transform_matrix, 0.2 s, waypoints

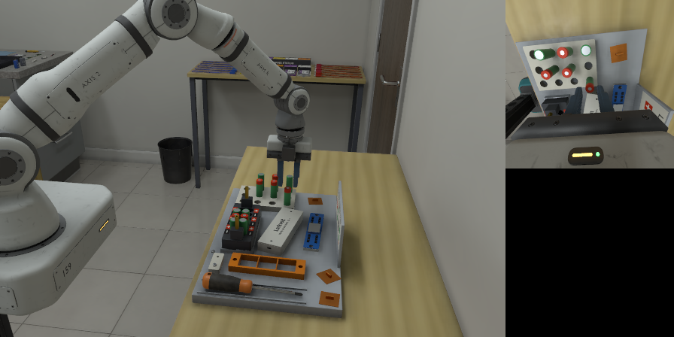R 549 400 905, 0 0 -100, 100 0 0, 28. Base. Camera 613 -664 1440, -13 90 -42, 99 15 0
matrix: -0.004 1.000 -0.001 0.549 1.000 0.004 -0.004 0.400 -0.004 -0.001 -1.000 0.905; gripper: 0.028
base: 0.000 0.000 0.000

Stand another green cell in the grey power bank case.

matrix: -0.003 1.000 -0.001 0.548 1.000 0.003 -0.004 0.401 -0.004 -0.001 -1.000 0.899
